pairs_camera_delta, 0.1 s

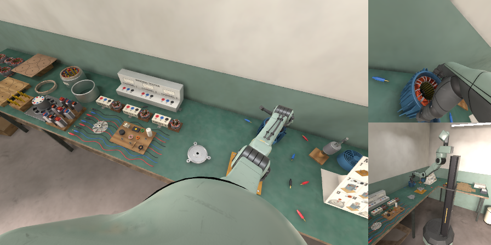R 528 31 975, -2 59 81, 83 -44 34, 110, tips 20 5 151, 27 135 141, 5 133 145, -16 126 144. Base. Head 19 54. Camera 922, 0 -58 -81

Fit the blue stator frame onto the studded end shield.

position x=-7 y=-21 z=-46 rotation rx=+0.8 ry=+0.6 rz=-0.5 grip=-15 thumb thumb_x=+2 thumb_y=+43 thumb_z=-4 index index_x=-1 index_y=-26 index_z=+6 middle middle_x=+1 middle_y=-17 middle_z=+2 ring ring_x=+0 ring_y=+6 ring_z=-2 | base forward=+0 left=+0 turn_left=+0.0 | head pan=-0.1 tilt=+0.0
